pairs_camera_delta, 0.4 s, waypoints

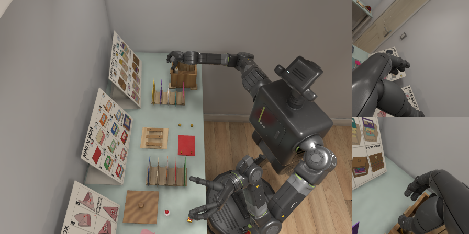R -30 -320 1791, -35 46 81, -33 -87 35, 36, tips 15 21 125, 24 72 126, 6 72 126, -10 40 66, -22 39 59. L 55 251 940, -100 -4 1, 3 -76 65, 96, tips 15 12 123, 21 -106 124, 4 -106 125, -13 -107 122, -28 -104 102. Base. Camera 1393, 1 -61 -79

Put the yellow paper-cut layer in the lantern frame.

R: position x=-36 y=+35 z=-26 rotation rx=+13.9 ry=-1.1 rz=-22.8 grip=+1 thumb thumb_x=+0 thumb_y=+0 thumb_z=+0 index index_x=+0 index_y=+0 index_z=+0 middle middle_x=+0 middle_y=-1 middle_z=+0 ring ring_x=+0 ring_y=+0 ring_z=+0 little little_x=+0 little_y=+0 little_z=+0 | L: position x=+0 y=+0 z=+0 index index_x=+0 index_y=+0 index_z=+0 middle middle_x=+0 middle_y=+0 middle_z=+0 | base forward=+0 left=+0 turn_left=+0.0
